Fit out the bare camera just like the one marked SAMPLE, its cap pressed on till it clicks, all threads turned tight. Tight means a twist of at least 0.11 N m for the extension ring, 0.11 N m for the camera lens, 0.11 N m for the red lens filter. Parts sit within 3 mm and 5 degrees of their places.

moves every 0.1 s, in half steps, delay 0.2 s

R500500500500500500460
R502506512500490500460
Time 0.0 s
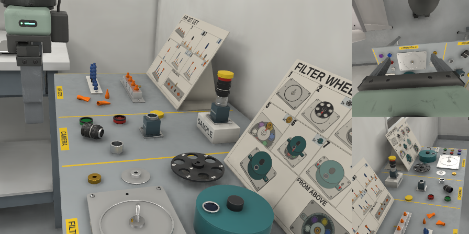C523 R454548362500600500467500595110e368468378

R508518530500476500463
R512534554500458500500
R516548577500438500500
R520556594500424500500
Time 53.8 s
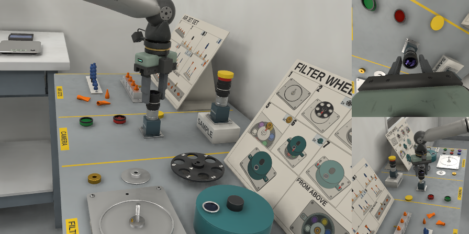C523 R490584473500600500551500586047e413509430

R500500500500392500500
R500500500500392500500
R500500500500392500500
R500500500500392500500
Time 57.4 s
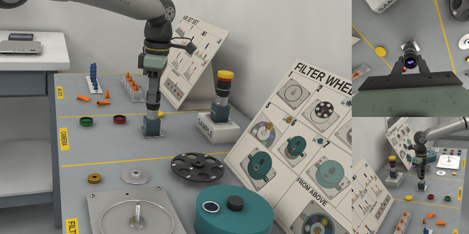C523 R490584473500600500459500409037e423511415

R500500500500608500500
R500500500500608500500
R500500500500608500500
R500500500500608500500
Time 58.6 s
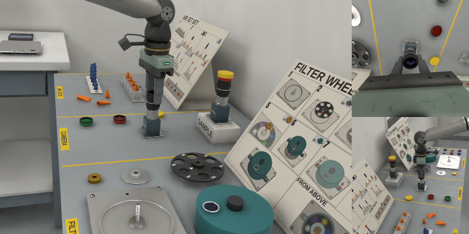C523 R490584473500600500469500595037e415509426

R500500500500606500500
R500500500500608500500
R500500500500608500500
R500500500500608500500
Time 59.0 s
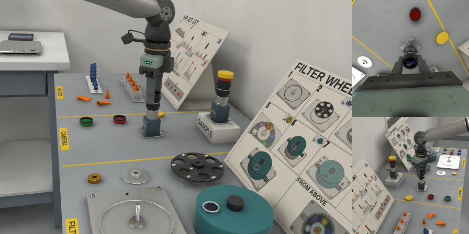C523 R490584473500600500558500581037e413509430

R500500500500608500500
R500500500500608500500
R500500500500608500500
R500500500500608500500
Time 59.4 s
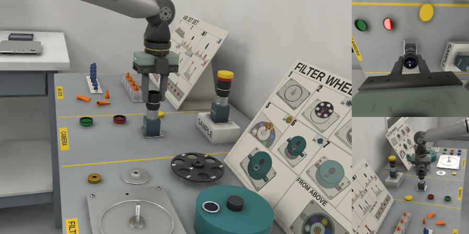C523 R490584473500600500599500511037e411510433

R500500500500608500500
R500500500500604500500
R500500500500582500500
R500500500500556500500
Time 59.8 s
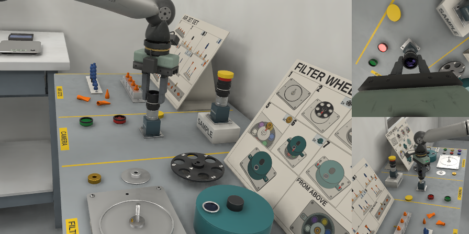C523 R490584473500600500578500438038e409512437

R500500498500532500500
hold
hold
R500502500500502500523
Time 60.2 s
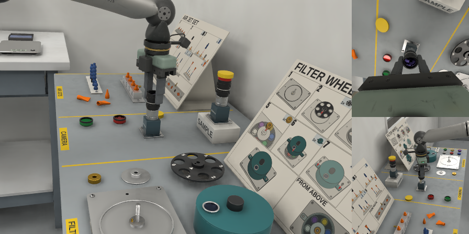C523 R490584473500600500565500424037e408512438

hold
R500500500
hold
hold
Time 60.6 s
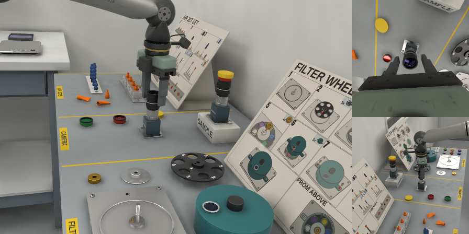C523 R490584473500600500564500424060e408512438

hold
R500480500500478500500
R500458500500452500500
R496442501500426500500
R493440505500406500500
R489454508500396500500
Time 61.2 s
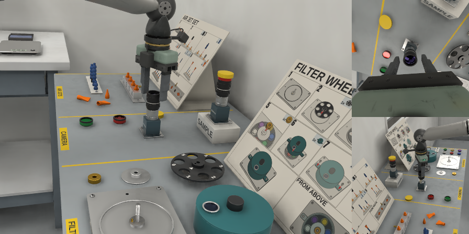C523 R490576473500600500587500450060e408510435

R482474509500394500500
R475498514500394500500
R469518517500392500500
R464538523500392500500
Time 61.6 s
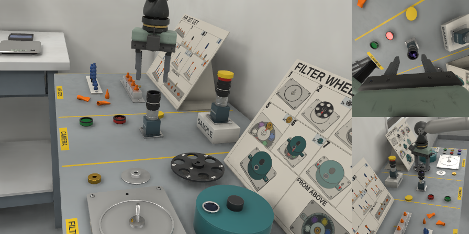C523 R487570475500600500598500518060e407505432

R462554522500392500500
R460560524500392500500
R460562524500394500500e493496505
R458562524500394500500
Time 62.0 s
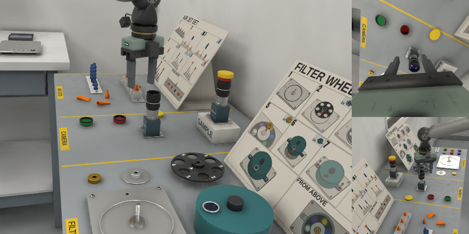C523 R478581481500600500543500590060e405502431

R459562526500394500500
R464558523500402500500
R469550517500418500500
R480538509500444500500
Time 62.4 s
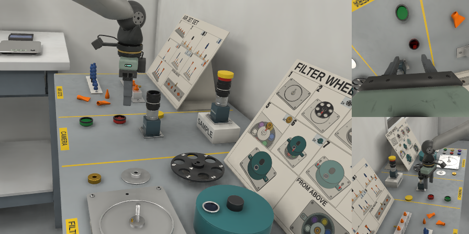C523 R469595486500600500465500594060e405503432

R491526505500468500500
R498514502500484500500
R500504500
hold
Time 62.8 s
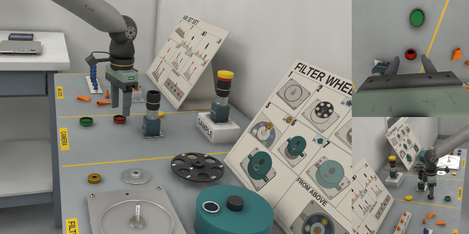C523 R466601488500600500439500579060e406504432

hold
hold
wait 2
R500514500
R500528500
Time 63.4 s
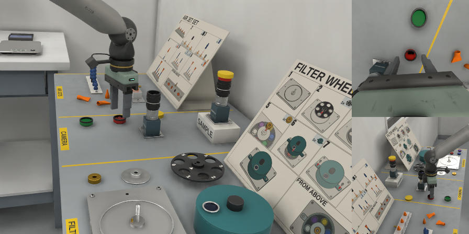C523 R466601487500600500439500579060e406504432

R500530500
R498524500
hold
R500504500
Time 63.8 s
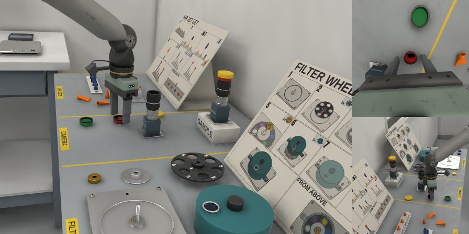C523 R466607487500600500439500579060e407506433

hold
hold
R500500500500500500460
R500500500500500500460
R500500500500500500461
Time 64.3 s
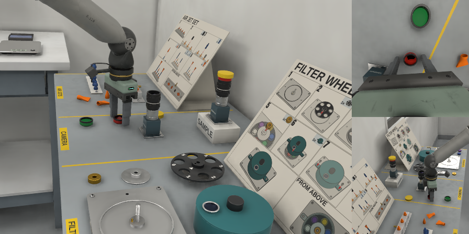C523 R466607487500600500439500579055e407506433

hold
R500488500500486500500
R500472500500464500500
R502452500500438500500
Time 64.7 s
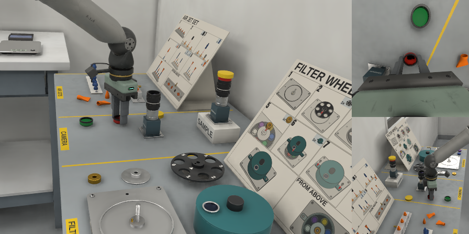C523 R466607487500600500437500578036e407506432

R504438499500414500500
R509430495500402500500
R513432492500396500500
R518440489500394500500
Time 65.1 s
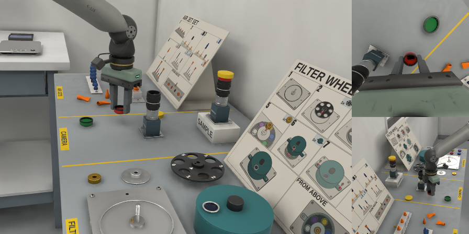C523 R467594487500600500403500525036e408502426

R525446486498394500500
R531450483498394500500
R536456479500394500500
R540460476500394500500
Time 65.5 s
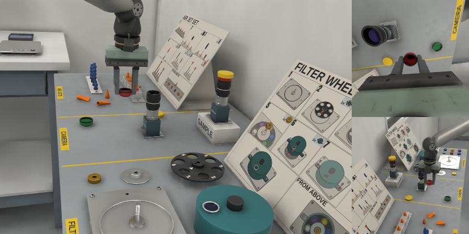C523 R472582484500600500411500455036e412501419

R544466475500394500500
R547470473500394500500
R549470471500394500500
R544482475500398500500
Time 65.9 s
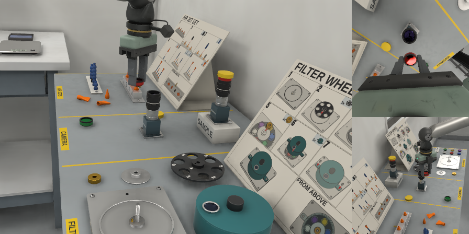C523 R481574479500600500472500404036e419505414

R538502480500402500500
R525514486500420500500
R511520494500450500500
R502518500500476500500
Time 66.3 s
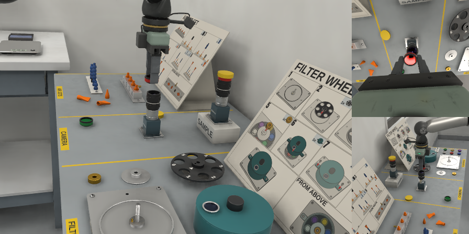C523 R490571474500600500546500411036e424511412

R500510500500490500500
hold
hold
hold
